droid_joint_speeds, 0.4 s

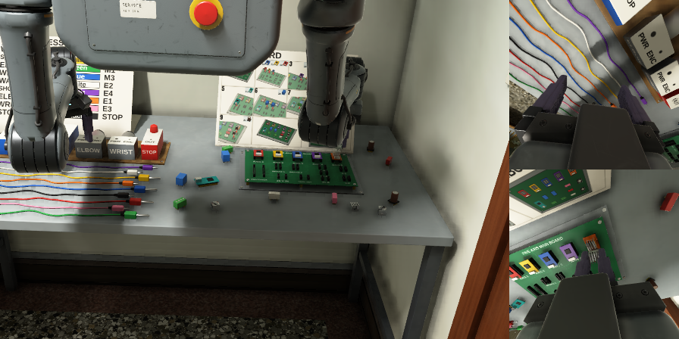R joints 15 5 20 80 -12 -96 2, 499 -397 81, 0 -1 -100, -19 -98 1, 17. L joints -7 0 10 110 7 -103 23, 380 320 103, 0 0 -100, 64 -77 0, 94. Torso joints 519. Base. Camera -847 -104 696, 88 -4 -47, -1 -100 5

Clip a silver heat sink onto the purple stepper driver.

[-0.01, -0.06, -0.25, -0.09, -0.09, 0.10, -0.06, 0.90, 0.00, 0.00, 0.00, 0.00, 0.00, 0.00, 0.00, 0.00, 0.000, 0.000, 0.000, 0.000]
